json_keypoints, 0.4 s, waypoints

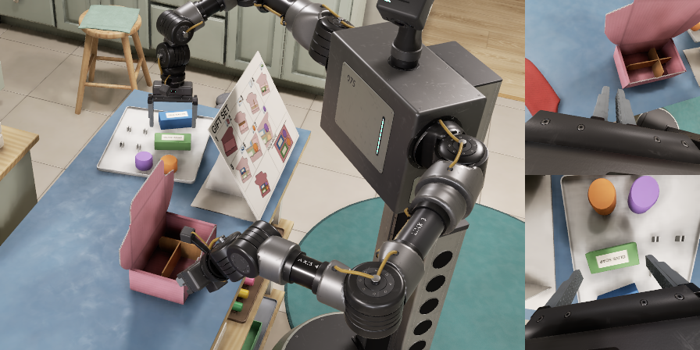R 395 -571 80, 7 18 -98, 93 -36 0, 110. L 603 104 177, 25 -59 -77, -92 -40 0, 13. Base. Camera 1001 1154 1365, -37 -69 -62, -91 42 7
{"right": {"points": [386.2, -592.6, 198.2, 334.0, -547.6, 80.5, 455.0, -594.6, 80.5]}, "left": {"points": [572.4, 174.2, 269.3, 587.9, 97.1, 177.2, 618.1, 110.0, 177.3]}, "base": [0.0, 0.0, 0.000]}

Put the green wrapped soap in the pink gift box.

{"right": {"points": [389.0, -585.4, 157.9, 336.8, -540.4, 40.1, 457.9, -587.4, 40.1]}, "left": {"points": [572.7, 174.1, 269.1, 588.2, 97.0, 177.0, 618.3, 109.9, 177.0]}}
